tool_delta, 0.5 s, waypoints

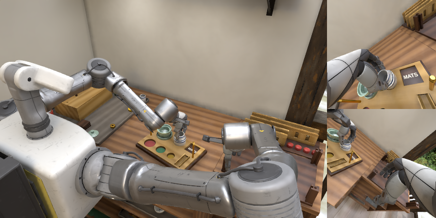R 229 690 667, 0 100 0, 41 0 91, 70, tips 12 8 134, 25 94 136, 6 94 135, -11 94 131. L 67 784 930, 1 100 2, -42 2 -91, 37, tips 14 -22 134, 26 -74 135, 7 -76 135, -11 -47 60. Base. Camera 866, -1 57 82, 100 2 0

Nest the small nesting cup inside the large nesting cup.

R500500500500500500501t500499500m500500500r500500500 L500500507500500500485t499493499i499503500m500504499r500501500 B500500500
